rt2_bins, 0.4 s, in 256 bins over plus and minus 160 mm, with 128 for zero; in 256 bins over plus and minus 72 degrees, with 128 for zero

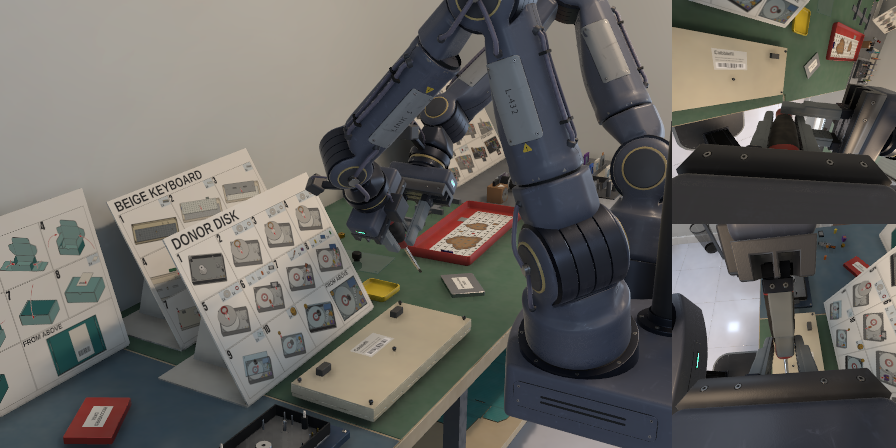R 390 46 252, 1 70 -71, 100 0 0, 28. L 391 57 254, -1 -66 -75, 1 -75 66, 29. Base. Camera -235 1229 754, 50 -80 -34, -85 -53 -2

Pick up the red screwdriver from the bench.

0 128 125 131 128 128 128 166 128 128 128 128 128 128 255 128 128 128
